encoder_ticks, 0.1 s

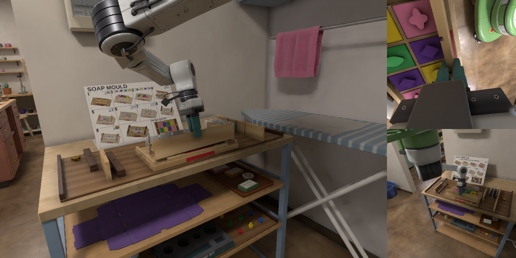R joints -56 74 111 98 -82 -81 44, 688 11 934, -25 -2 -97, -97 0 25, 12. Torso joints 568. Base. Camera 25 407 1162, 83 -49 -26, -51 -86 -5
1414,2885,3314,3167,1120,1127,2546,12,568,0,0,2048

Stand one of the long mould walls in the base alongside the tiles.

1419,2886,3316,3160,1122,1124,2546,0,568,0,0,2048
